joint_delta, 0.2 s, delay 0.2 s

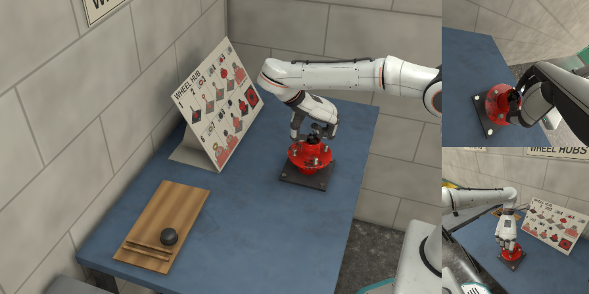R joints 3 17 88 -71 130 91, 513 -123 132, -1 1 -100, -77 -63 0, 19, tips 24 38 155, 24 96 157, 9 62 105, -14 58 92, -30 56 83. Torso joints 364. Base. Camera 263 965 1015, 36 -68 -64, -90 -44 -3

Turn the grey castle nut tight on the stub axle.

R463331705555124348499t500500500i500499499m500500500r500499501l501499502 B500500500
